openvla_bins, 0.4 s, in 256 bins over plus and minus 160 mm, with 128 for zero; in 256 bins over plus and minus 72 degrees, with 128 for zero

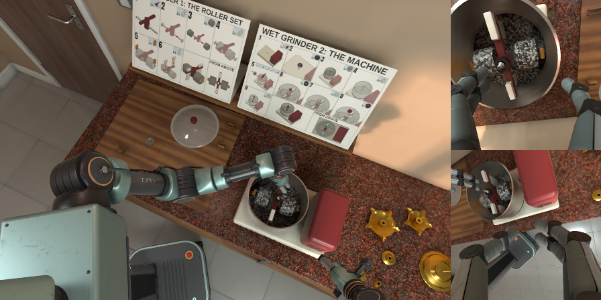R 309 336 855, -5 -6 100, 78 62 8, 25, tips 0 -22 145, 12 20 147, -12 21 147. L 167 129 1069, -2 41 91, -82 -53 22, 106, tips 0 62 146, 12 -61 147, -12 -62 147. Base. Camera 1300, 0 -38 -92

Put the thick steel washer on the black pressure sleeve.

128 127 128 128 128 128 49 128 128 128 128 128 128 128 128 128 72 85 155 122 123 121 160 128 122 128 128 141 126 128 140 127 128 128 128
